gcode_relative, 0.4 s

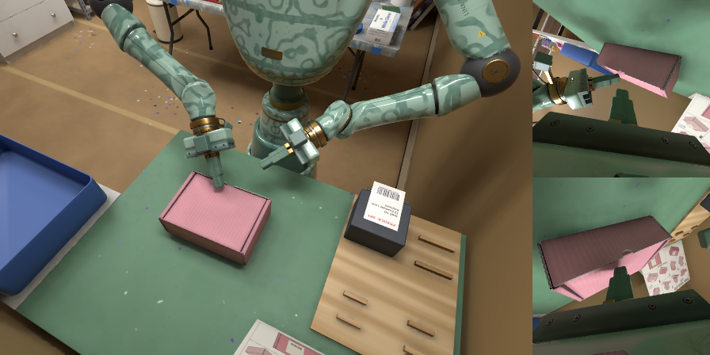R 472 8 912, 59 52 -62, -38 85 36, 0. L 391 95 938, 70 -63 -35, 58 78 -24, 0. Base. Camera 779 269 1474, -53 -23 -81, -42 91 1

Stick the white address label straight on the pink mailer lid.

T1 G91 G1 X48.3 Y-28.0 Z33.5 A-13.8 B9.8 C-0.4 S14.0
T2 G91 G1 X-24.4 Y51.3 Z6.3 A22.7 B-15.2 C-4.9 S12.0
